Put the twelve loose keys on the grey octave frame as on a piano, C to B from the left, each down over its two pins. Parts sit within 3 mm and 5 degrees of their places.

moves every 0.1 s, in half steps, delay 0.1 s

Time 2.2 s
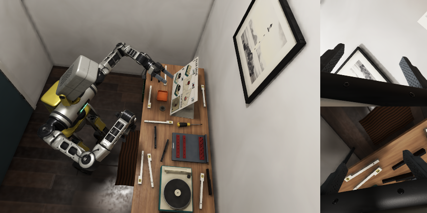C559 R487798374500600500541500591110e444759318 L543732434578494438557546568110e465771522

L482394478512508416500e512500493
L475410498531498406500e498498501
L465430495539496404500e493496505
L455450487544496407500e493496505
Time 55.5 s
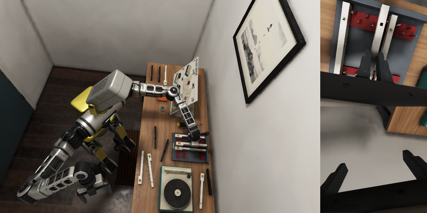C559 R458776279523591464592491537110e386762281 L601835374526597499496500400011e553773438

hold
L501502502
L499506503
L498510501
L500512500
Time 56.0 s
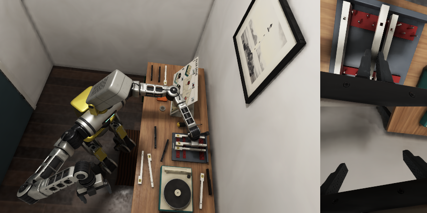C559 R458776279523591464592491537110e386762281 L601836375526597499496500400011e553774438

L500514500
L498516501
L500522500
L500522500500500500500
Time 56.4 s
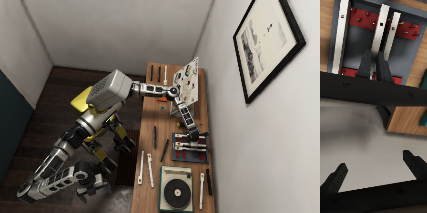C559 R458776279523591464592491537110e386762281 L601840374526597499496500400011e553775438

L500518500
L500512500
L500506500
hold
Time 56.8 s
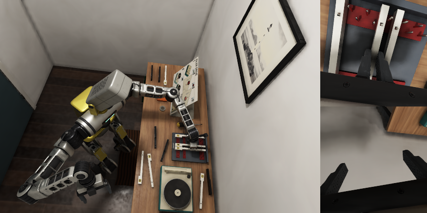C559 R458776279523591464592491537110e386762281 L601843374526597499496500400011e553777438

hold
L500500500500500500510
L500500500500500500505
hold
hold
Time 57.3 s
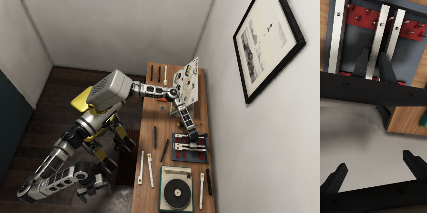C559 R458776279523591464592491537110e386762281 L601843374525597499496500400016e553777438

L500490500
L500472500
L490458511500496500500
L475452533500490500500
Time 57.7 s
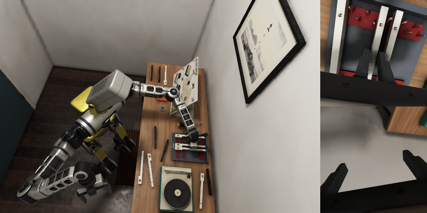C559 R458776279523591464592491537110e386762281 L600839375526597499496500400016e553774439

L459456557500484500509e496472565
L443466579501476502500e491476585
L433476592501472502500e483486597
Re504504498 L433484597501472502500e475492598
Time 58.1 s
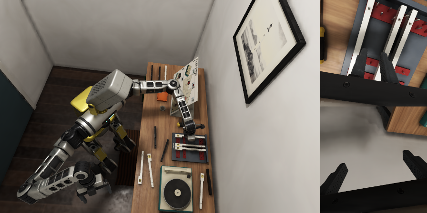C559 R458776279523591464592491537110e385762281 L590830389526597502511500401025e551770458

L435490600501470502500e468496597
L435492602501470502500e461498591
L441492604501470502500e454502590
L444496607501468502500
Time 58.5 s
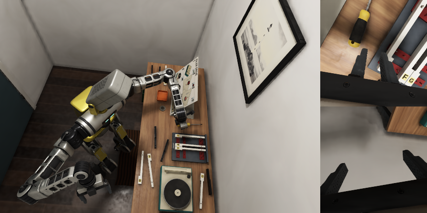C559 R458776279523591464592491537110e386763281 L574827414524597508535499406025e542769479

L449498609501468502500
L453500612503468501500
L458502614503468501500
L463504616500470500500
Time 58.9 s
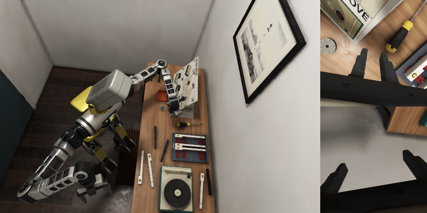C559 R458776279523591464592491537110e386763281 L564827438521597514557500418025e526772497

L468504617500470500500
L472506617501470502500e396518556
L477508617501470502500
L481508617503472501500
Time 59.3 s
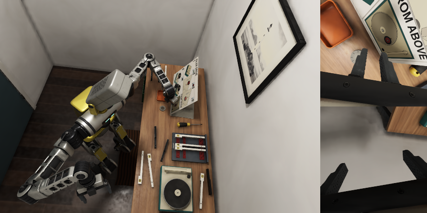C559 R458776279523591464592491537110e386763281 L558828461518597518572499430025e503775510

L486508619503472501500
L490508618500472500500e421508515
L493508619500472500500e434508509
L495508618502472499500e447508503
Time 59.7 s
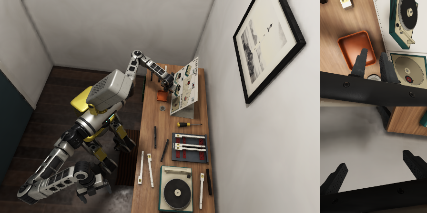C559 R458776279523591464592491537110e386763281 L555830487513597521585500448025e485777514

L495506618502472499500
L496506617500472500500
L496504617501470502500e489504500
L498502616502468499500
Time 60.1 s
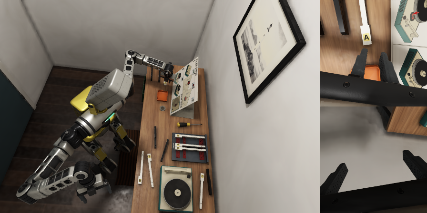C559 R458776279523591464592491537110e386762281 L554831513508597523595500468025e478777514

L497502613502470499500
L496504602502472499500
L498512581502476499500e520504500
L500524561502482499500e517510499
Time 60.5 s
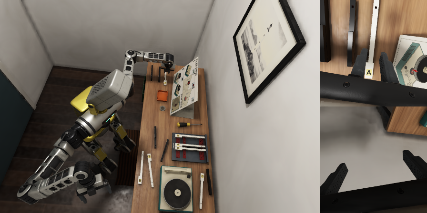C559 R458776279523591464592491537110e386763281 L552833537502597525599500490025e480777514

L501528537502488499500e513508499
L500526515e511506500
L503518501
L502508499
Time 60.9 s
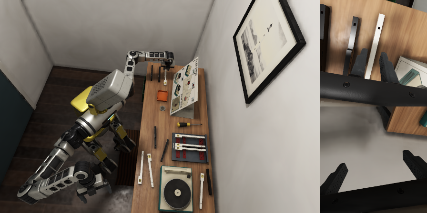C559 R458776279523591464592491537110e386762281 L552838544501597526600500497025e482779514

hold
hold
L503514497
L505528496
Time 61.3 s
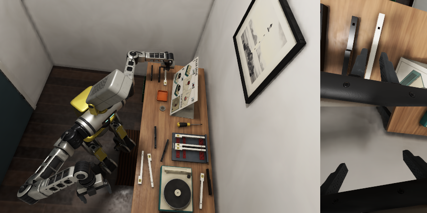C559 R458776279523591464592491537110e386762281 L553839544501597526600500497025e482779514

L503534497
L499536498
L498530501
L500522500
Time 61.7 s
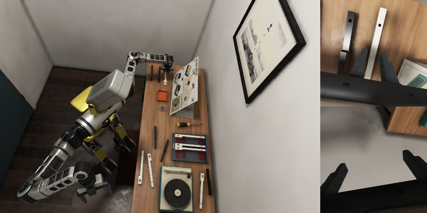C559 R458776279523591464592491537110e386762281 L553847543501597526600500497025e483780514

L500512500
L502504499
hold
hold
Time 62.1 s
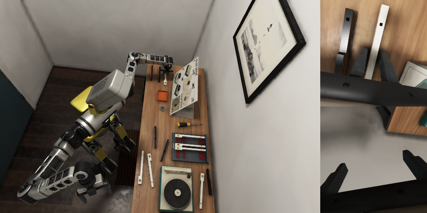C559 R458776279523591464592491537110e386762281 L553849543501597526600500497025e484781514

L500500500500500500475
hold
hold
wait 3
L500480500e496504500
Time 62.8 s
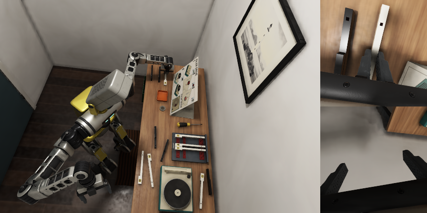C559 R458776279523591464592491537110e386762281 L553849543501597526600500497011e484781514

L498460496500502500500
L499448477500512500500
L500446450500522500500
L501454417500532500500
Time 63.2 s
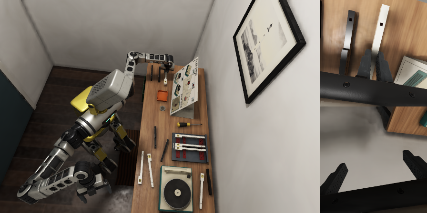C559 R458776279523591464592491537110e386762281 L553840540503597526600500490011e480778514

L499466392500538500500e474496500
L498474381498538501500e485500500
L498478379498536501500e500494500
L497480377498530501500e509496500
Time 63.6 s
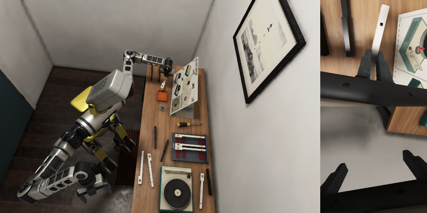C559 R458776279523591464592491537110e386763281 L553833516510596524593500463011e476777514

L494480376498524501500e522500499
L496480375498518501500e541496500
L496482375498514501500e559500496
L496482375498512501500
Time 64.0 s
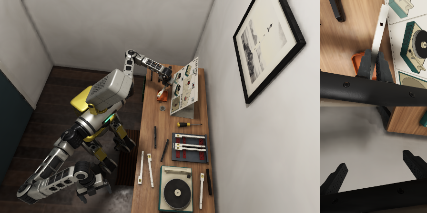C559 R458776279523591464592491537110e386763281 L552828489514596522585500448011e484777514

L496480375498510501500
L496480375498508501500
L500480376500508500500
L503480377500512500500
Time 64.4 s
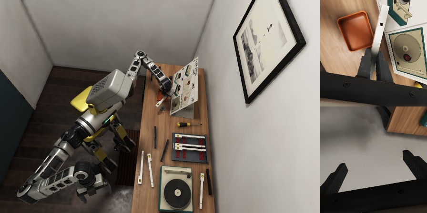C559 R458776279523591464592491537110e386762281 L551824461516597521581500442011e507774509

L505480376498514501500
L510480378498516501500
L516482377498520501500
L524486379498524501500
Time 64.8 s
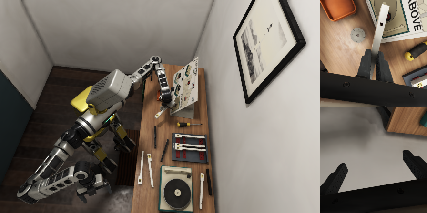C559 R458776279523591464592491537110e386762281 L553819431518597519573500431011e532770491

L532488379500526500500e578482398
L542494381500530500500e564480396
L551498386497532499500e547484403
L560504391497536499500
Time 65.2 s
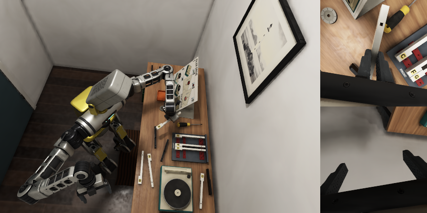C559 R458776279523591464592491537110e386762281 L561817407520597516558501419011e547766468

L568508396499538498500
L577512401499538498500
L581518406497538499500
L585522411497540499500
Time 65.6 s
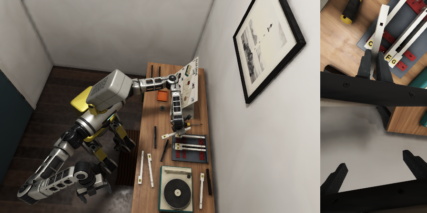C559 R458776279523591464592491537110e386763281 L576820384524597509534501406011e552767449

L588526416499540498500
L583530425498536496500
L573534438498532496500
L555538456499524498500
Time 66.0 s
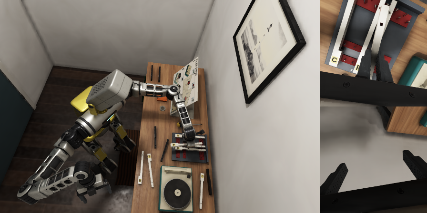C559 R458776279523591464592491537110e386763281 L595827365525597501503500400011e553771430

L540540472499516498500
L523534488
L508526499499504498500
L503514503
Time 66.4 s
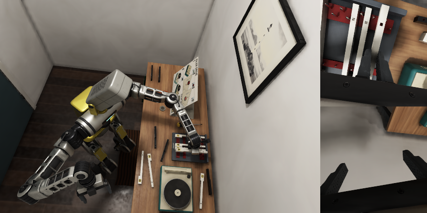C559 R458776279523591464592491537110e386763281 L600834360526597499496500400011e551775424

L503504503
hold
hold
L499506503
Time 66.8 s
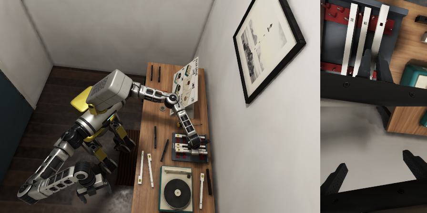C559 R458776279523591464592491537110e386763281 L600835361526597498495500400011e551775424

L500510504
L500512504
L498512501
L500514500
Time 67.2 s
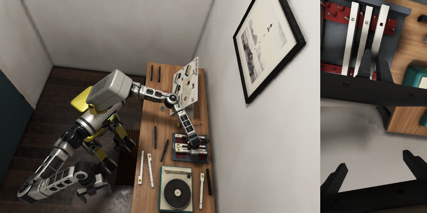C559 R458776279523591464592491537110e386763281 L600837361526597498495499400011e552776425

L500518500
L500522500
L500522500
L501518502
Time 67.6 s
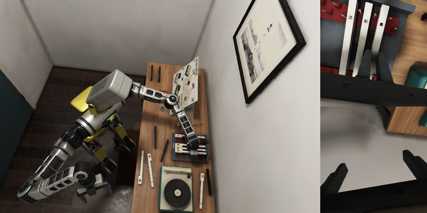C559 R458776279523591464592491537110e386763281 L600842361526597498495500400011e551779424

L501512502
hold
hold
L498502501500498500510
L498502501500498500505
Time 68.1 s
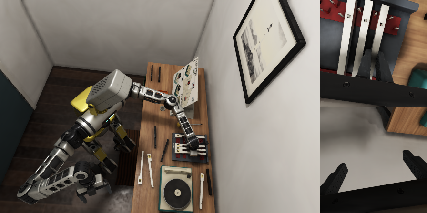C559 R458776279523591464592491537110e386763281 L600843361526597498495499400011e551779424

hold
hold
L502496499
L500480500
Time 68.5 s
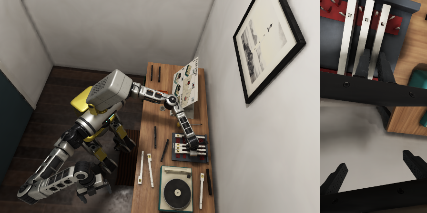C559 R458776279523591464592491537110e386763281 L600844361526597499496499400016e551779424

L497464503
L489454524500494500500e509468531
L478456549500488500500
L464468579500480500500
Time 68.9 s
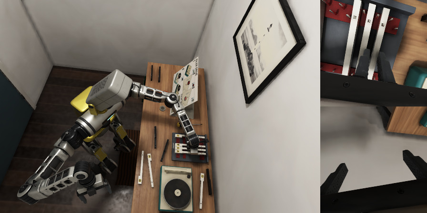C559 R458776279523591464592491537110e386763281 L598836365526596499499499400016e553773432

L452486601500474500509
L448494610500472500500
L446498611501470502500
L444498612501470502500
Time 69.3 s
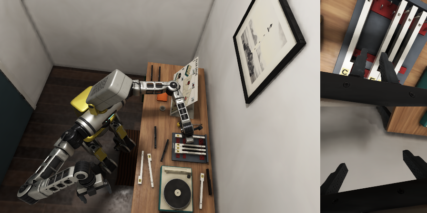C559 R458776279523591464592491537110e386763281 L586832390526596505521499402025e551772456

L443496610501472502500
L443494610501470502500
L443494610501470502500
L443496610501470502500
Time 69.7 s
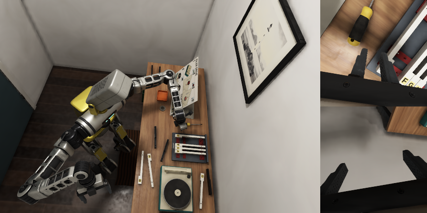C559 R458776279523591464592491537110e386763281 L574831414524596510542499409025e543772478

L443496610501470502500
L443496610501470502500
L444498612501470502500
L446500613502468504500
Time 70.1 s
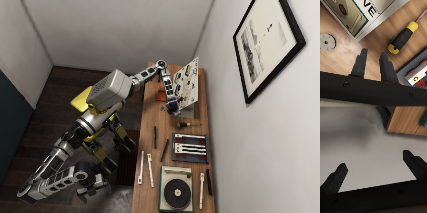C559 R458776279523591464592491537110e386763281 L563830435522597514559499419025e525772498

Re502500499 L449502614502466504500e394508568
L451506613503466501500
L453510612500468500500
L454512614501468502500
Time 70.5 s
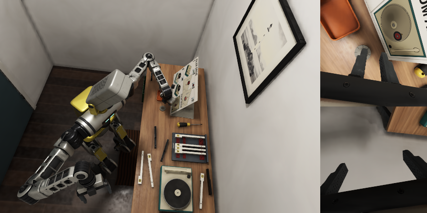C559 R458776279523591464592491537110e386763281 L551831460516597519578500437025e500773511

L457512612501466502500e385504522
L460512613501466502500
L461514615500466500500
L461512615502466499500e411494495
